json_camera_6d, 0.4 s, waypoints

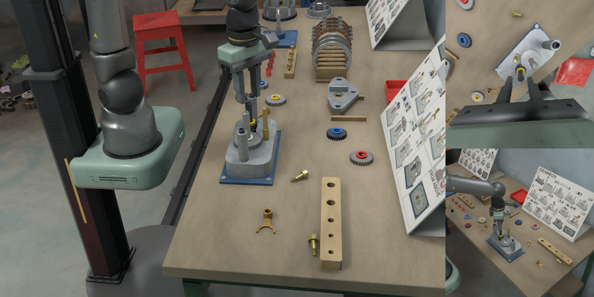R 55 -118 1075, 9 83 54, -77 41 -49, 33. Camera 638, -9 -83 -55
{"arm": {"position": [0.055, -0.118, 1.075], "rotation": [0.633, 0.374, -0.678, -0.769, 0.406, -0.494], "gripper": 0.033}}

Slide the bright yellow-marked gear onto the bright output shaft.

{"arm": {"position": [0.081, -0.161, 1.139], "rotation": [0.683, 0.350, -0.641, -0.725, 0.427, -0.541], "gripper": 0.038}}
